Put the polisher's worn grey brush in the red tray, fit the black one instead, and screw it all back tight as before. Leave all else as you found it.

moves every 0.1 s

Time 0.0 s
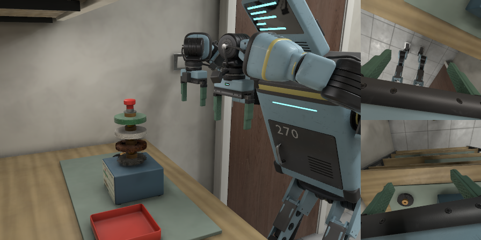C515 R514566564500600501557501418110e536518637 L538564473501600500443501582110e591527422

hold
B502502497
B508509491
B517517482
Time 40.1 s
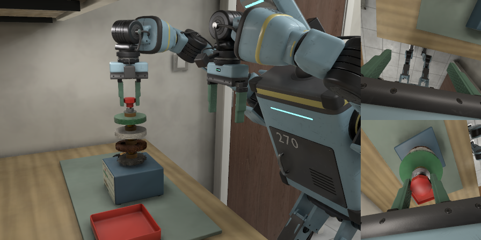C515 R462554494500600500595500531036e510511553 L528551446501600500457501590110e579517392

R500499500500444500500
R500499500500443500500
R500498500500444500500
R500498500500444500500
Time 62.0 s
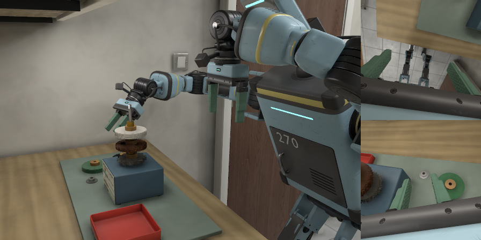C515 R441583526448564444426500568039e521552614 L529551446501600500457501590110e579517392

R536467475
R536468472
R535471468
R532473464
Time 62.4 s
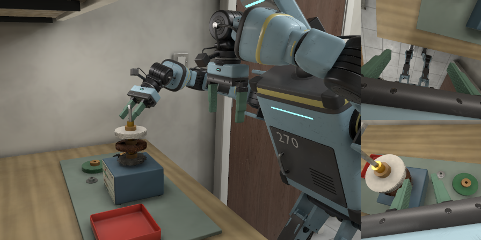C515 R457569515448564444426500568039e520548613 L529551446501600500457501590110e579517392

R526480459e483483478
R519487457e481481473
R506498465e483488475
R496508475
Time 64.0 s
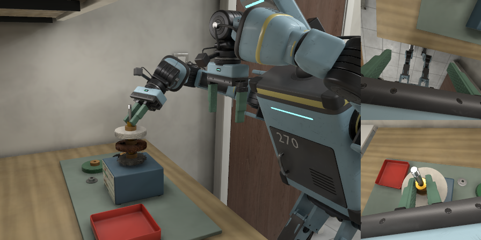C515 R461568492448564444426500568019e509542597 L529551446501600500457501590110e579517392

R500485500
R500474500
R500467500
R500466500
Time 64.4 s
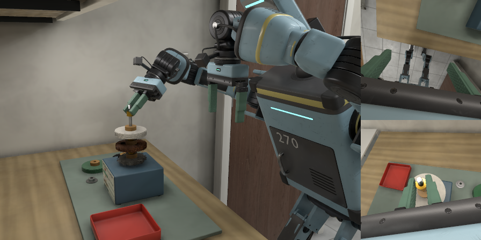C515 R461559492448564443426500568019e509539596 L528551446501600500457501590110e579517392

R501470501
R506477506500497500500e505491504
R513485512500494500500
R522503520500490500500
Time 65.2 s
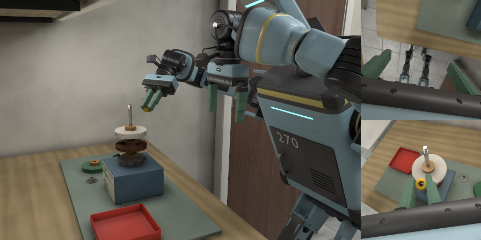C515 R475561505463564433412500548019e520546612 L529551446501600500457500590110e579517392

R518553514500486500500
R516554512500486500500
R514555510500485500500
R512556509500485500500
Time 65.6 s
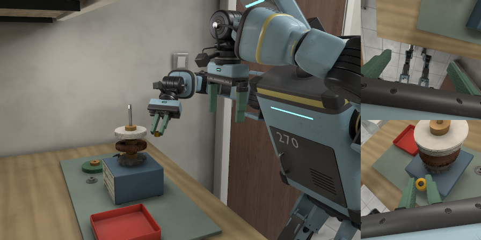C515 R482584510478564426404500528019e527554619 L529551446501600500457500590110e579517392

R511556508500485500500
R510556507501485500500e499506500
R509555506501486500500
R507551504500487500500
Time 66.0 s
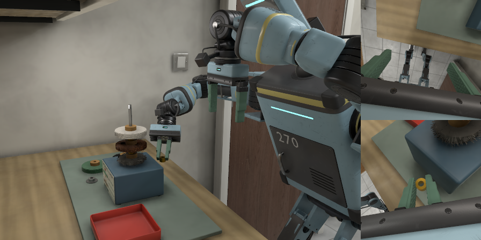C515 R486608513495564423400500507019e528558620 L529551446501600500457500590110e579516392

R506546503500488500500
R503532502500492501500
R501520501
R501509500
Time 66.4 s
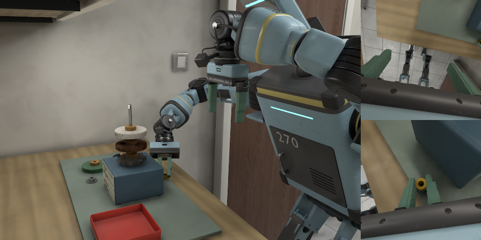C515 R488623513504564423400500496019e525562617 L528551446501600500457501590110e579516392

R500503500501500500500
hold
hold
R500501500
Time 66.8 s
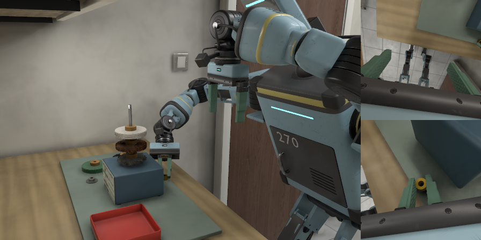C515 R488623513504564423400500496019e525562617 L529551446501600500457501590110e579517392

R500500500501500500519
hold
hold
hold
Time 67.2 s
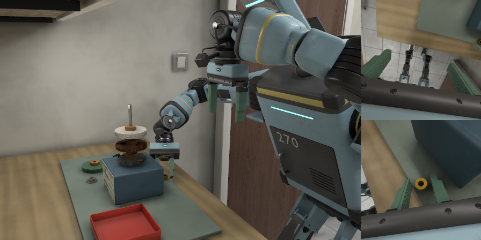C515 R488623513504564424400500496038e524562617 L528551446501600500457501590110e579517392

R500498500
R500490500500501500500
R500480500500503500504
R500467499500508500500
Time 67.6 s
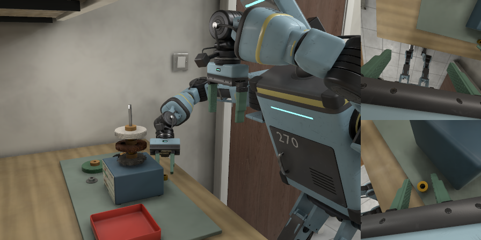C515 R488617513501564424400500499042e526560618 L528551446501600500457501590110e579516392

R499458499500513500507
R498452497500515500500
R497450495500516500503
R493450492499517500500
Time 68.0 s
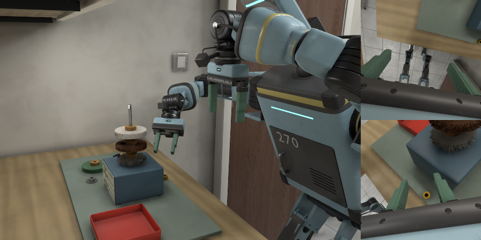C515 R487596512483565425402500521049e530557622 L529551446501600500457501590110e579516392

R490451490499518500500
R486453488500517499500e486487490
R481455486500517499500e481483484 Le500499501
R476459483499517500500e477482478
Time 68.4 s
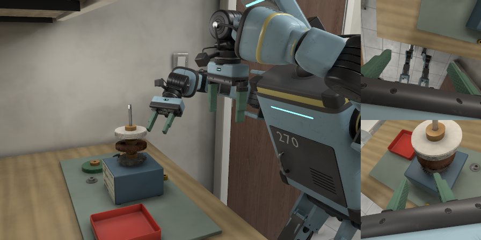C515 R481579507468565431409500542049e525551617 L529551446501600500457501590110e579516392

R471464481499517500500e475481473
R467471478500516500500
R467483478500515500500
R473497481500511500500
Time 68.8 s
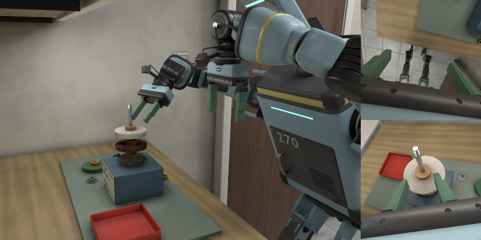C515 R466566497451564441423500564049e514544605 L529551446501600500457501590110e579516392

R481508485500507500500
R487512488
R491511491
R496507495
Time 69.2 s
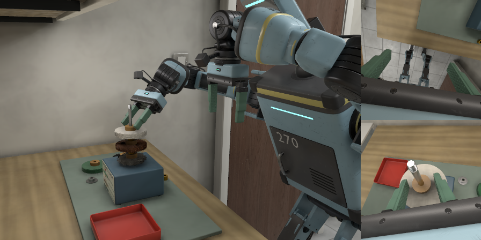C515 R461570493449565444426500567049e509544598 L529551446501600500457501590110e579516392

hold
hold
R500500500
R500500500500500500474
hold
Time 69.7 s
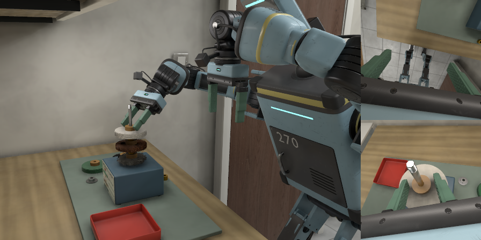C515 R461571493448564444426500567041e509544597 L529551446501600500457501590110e579516392

hold
R500500500
R500498500
R500489500
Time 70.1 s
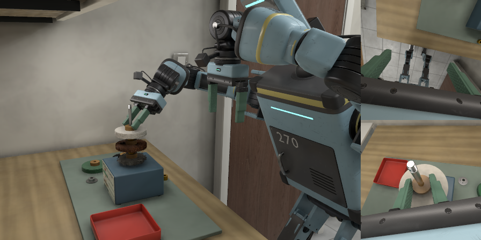C515 R461570493449565444426500567032e509544597 L528551446501600500457501590110e579516392

R500477500
R500464500e501483495
R500454499
R500452500
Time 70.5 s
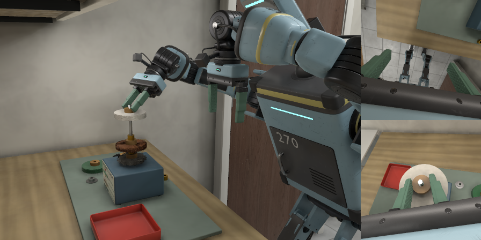C515 R461557493448564443426500567032e509538596 L528551446501600500457501590110e579516392

R501458499
R507468495499502500500
R515478489499503500500
R526493481500505500500
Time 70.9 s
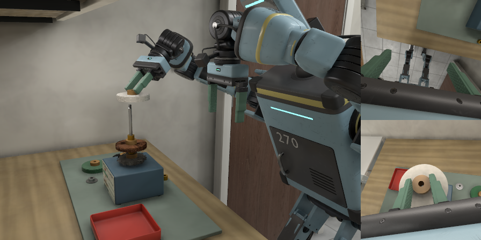C515 R465542489447564445428500570032e509532592 L528551446501600500457501590110e579516392

R534508475500506500500e496486482
R535523475500506500500e495490481
R532533477500506500500e492498480
R527542481500506500500e490504478
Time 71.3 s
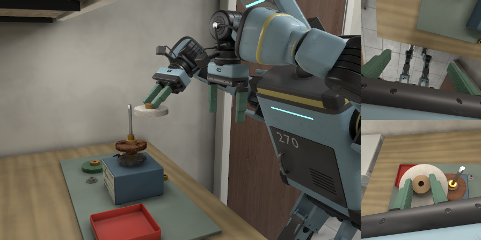C515 R478551480442564450434500575032e506529584 L529552446501600500457501590110e579516392

R524545483500506500500e490504477
R522547486500506500500
R520549487500506500500
R517551489500506499500
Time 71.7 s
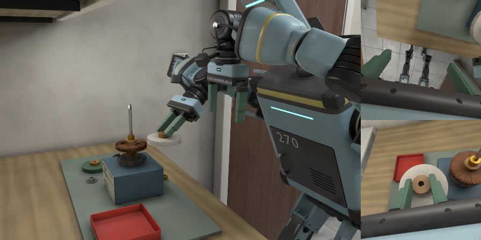C515 R489574473437564456442500582032e502533573 L529551446501600500457501590110e579516392

R515552490500506499500e489520470
R514552492500506500500e490520468
R513552494500506500500e492525469 Le500501499
R511552495500507500500e493530471
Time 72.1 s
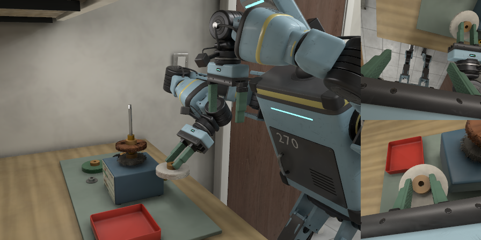C515 R494593470434564461449500586032e497542559 L529551446501600500457501590110e579517392

R509553495500506500500e496532471
R507550497500506500500e498531475
R505541498500505500500e499527482
R503530499e500520490
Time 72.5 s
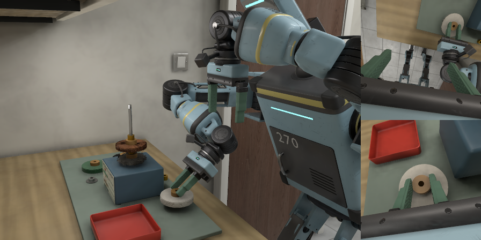C515 R497616469431565467457500590032e496555549 L528552446501600500457501590110e579517392

R501519500e501513495
R499508501e501505499
R500503501
hold
hold
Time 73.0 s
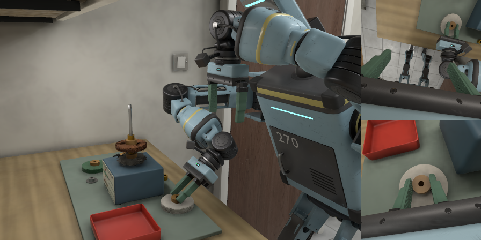C515 R497619469431564467457500590032e496559548 L529551446501600500457501590110e579517392

R500500500500500500518
hold
hold
hold
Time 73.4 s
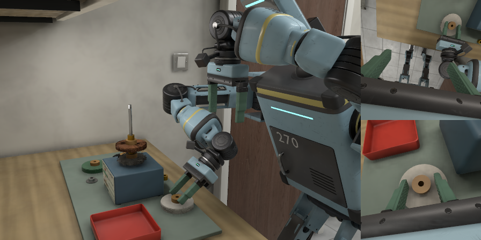C515 R497619469431564467457500590050e496559548 L529551446501600500457501590110e579517392

R500494500
R500485500
R499473503500498500495
R496462508500495500500e500473523
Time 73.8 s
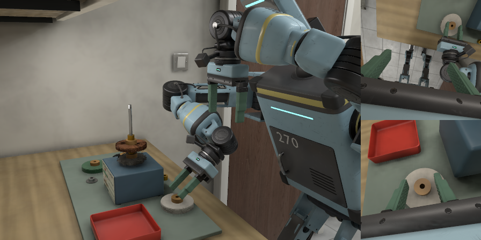C515 R497613469431564466456500590049e496555550 L529551446501600500457500590110e579517392

R493457515500492500493e503468535
R490456521500492500500e506469546
R487458526500492500496
R484461528500492500500
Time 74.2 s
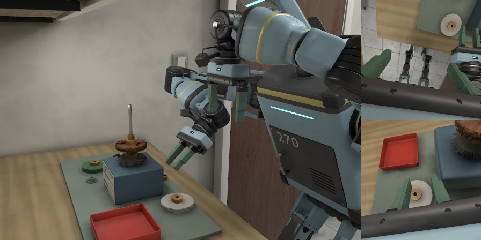C515 R494596476435564460448500585039e498542569 L529551446501600500457500590110e579516392

R480464529500491500500
R476465530500491500500
R471470529500492500500e525495551
R466474527500492500500
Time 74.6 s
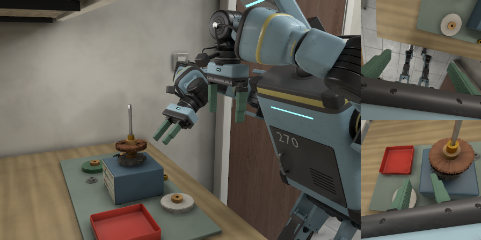C515 R483580490441564451436500577038e508539593 L529551446501600500457500590110e579517392

R463480522500492500500
R459488515500492500500
R463499506501493500500
R473508496
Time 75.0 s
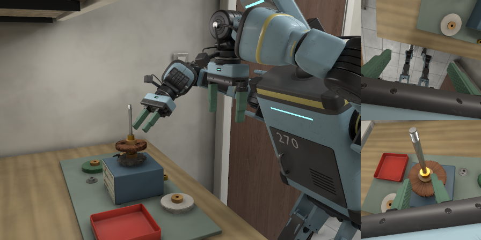C515 R467574497448564444428501569038e513541602 L529551446501600500457500590110e579517392

R483512490500498501500
R489512489
R493509492e495498492
hold
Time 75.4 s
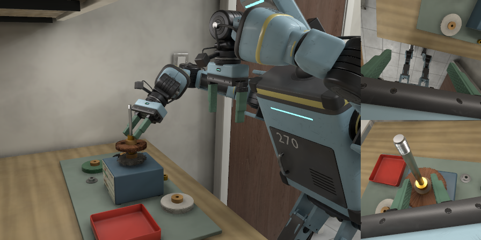C515 R461579493448564443426500568038e510542598 L529551446501600500457501590110e579517392

R499500499
hold
R500500500
R500500500500500500471
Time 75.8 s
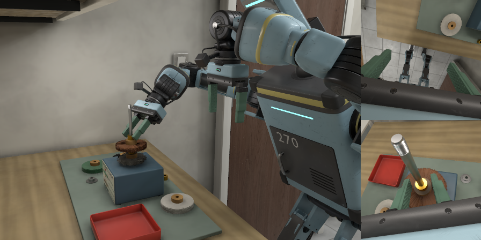C515 R461579492448564443426500568038e510542598 L529551446501600500457501590110e579517392

hold
hold
hold
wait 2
R500496500
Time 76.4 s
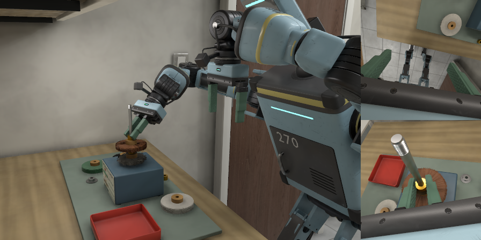C515 R461579492448564443426500568019e510542598 L529551446501600500457501590110e579516392

R500488500
R500477500
R501467500
R500459500
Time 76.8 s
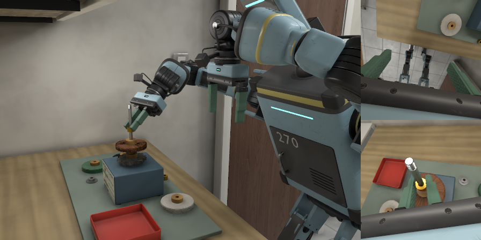C515 R461570492448564443426500568019e510539598 L528551446501600500457501590110e579516392

R500456500e503482496
R500459500e503482496
R500464500e502485495
R497471502500499500500
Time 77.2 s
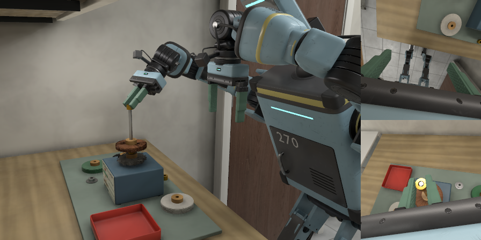C515 R461553492448564443426500568019e511532596 L529551446501600500457500590110e579516392

R492480507500498500500
R485491514500497500500
R478507521500496500500
R474523523500494500500
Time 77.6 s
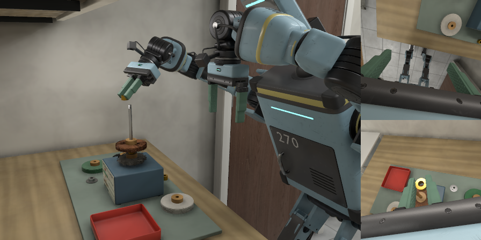C515 R455549498451564441423500564019e512533598 L529551446501600500457500590110e579517392

R475534522500494500500
R478541519500494500500
R481545517500494500500e503518510
R484547515500493500500
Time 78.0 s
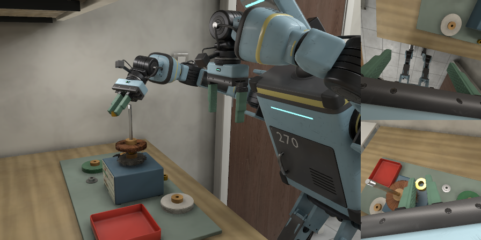C515 R446563505456564437418500558019e513542603 L528551446501600500457500590110e579517392

R486548513500493500500
R488549512500494500500
R490549510500494501500
R491549509500493501500
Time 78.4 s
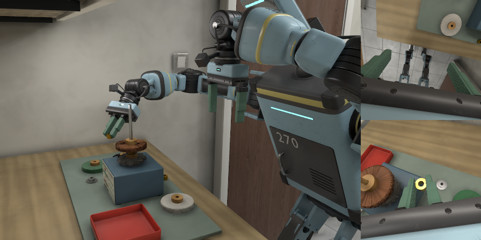C515 R440584511462564433413500549019e513551604 L528551446501600500457500590110e579517392

R491550508500493500500
R492551507500494500500e495517494
R494551506500494500500
R496547505501494500500
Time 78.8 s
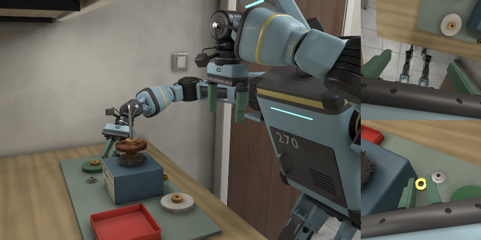C515 R437608514470564429408501540019e511559602 L528552446501600500457501590110e579517392

R497542504501495500500
R498532502500496501500
R499522501
R500512500
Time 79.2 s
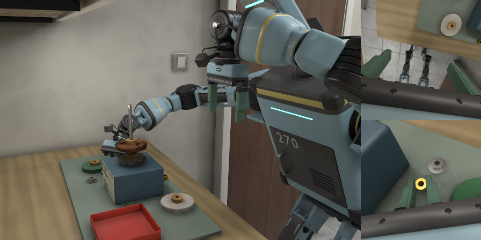C515 R435623516474564428406500534019e510566599 L528551446501600500457501590110e579517392

hold
hold
hold
R500500500500500500500
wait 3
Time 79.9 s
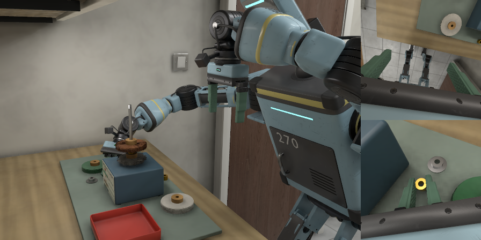C515 R435623516473564428406500534019e510567599 L529552446501600500457501590110e579517392

R499500500500500500519
hold
hold
hold
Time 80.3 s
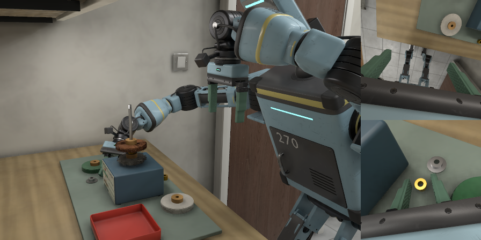C515 R435623516473564428406500534038e510567599 L528551446501600500457501590110e579517392

R501497500
R501489499501500499500
R502478501501501499503
R506465503500504500500
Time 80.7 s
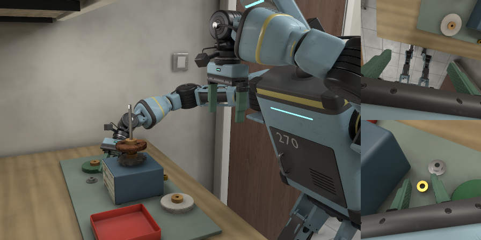C515 R436618515473564428406500535041e510564600 L528551446501600500457501590110e579517392

R512458506500507500505
R518455507500508500500
R522456505500509500504
R526457501500509500500
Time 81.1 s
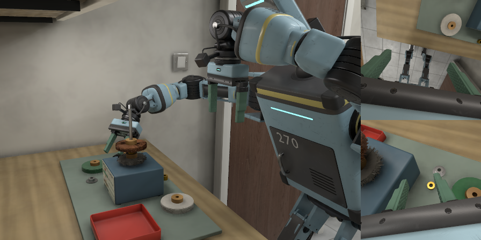C515 R442602518466564431410500544050e517556609 L529551446501600500457500590110e579517392

R529459496500508499500
R530462489500508499500
R530466482499509500500
R530471474499509500500e495487494
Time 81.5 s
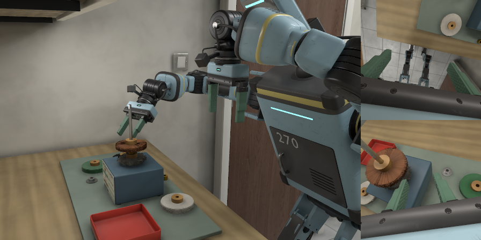C515 R456583514456564437417500556050e521552613 L529551446501600500457501590110e579517392

R527478467500509499500e488485484
R520487462500508499500e480486476
R510498464500507499500e479489473
R500505472499504500500
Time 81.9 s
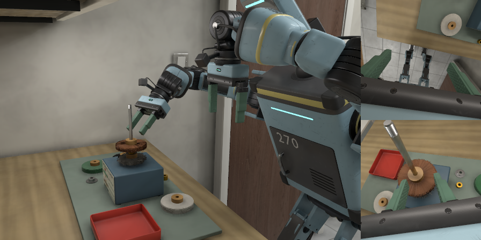C515 R465577499450564442425500566050e514546604 L529551446501600500457501590110e579517392

R493512481500502500500
R490513487500501500500
R492510491
R496505496
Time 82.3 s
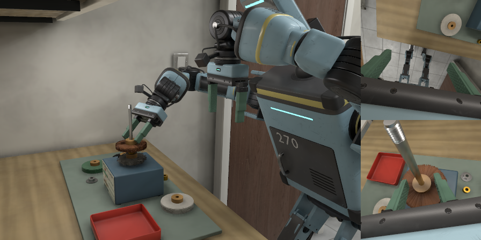C515 R461582493449564443426500567050e509546598 L528551446501600500457501590110e579517392

hold
hold
R501500500500500500473
hold
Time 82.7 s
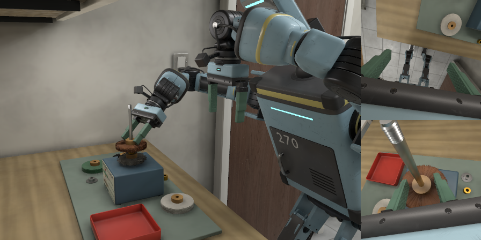C515 R461582492448564443426500567043e509546598 L529551446501600500457501590110e579517392

R500500500
hold
hold
R500492500
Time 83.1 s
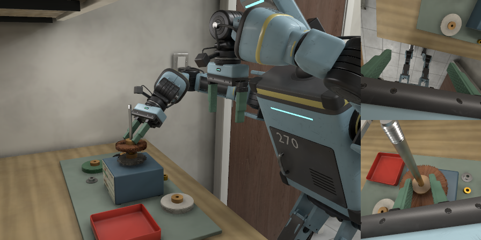C515 R461582492449564443426500567032e509546598 L529551446501600500457501590110e579517392

R500480500
R500466500
R500455500e502483498
R500448500e502478495
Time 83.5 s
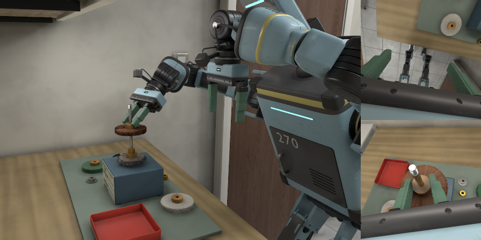C515 R461569493448564443426500567032e510542597 L528551446501600500457501590110e579517392

R500446499e502479495
R500452500e502481494
R500458501
R498466507
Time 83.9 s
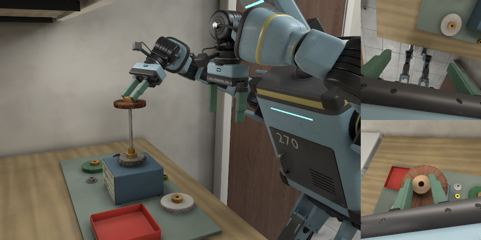C515 R461546493448564444426500567032e510533595 L529551446501600500457501590110e579517392

R496475516
R493490529
R490505539
R489522541
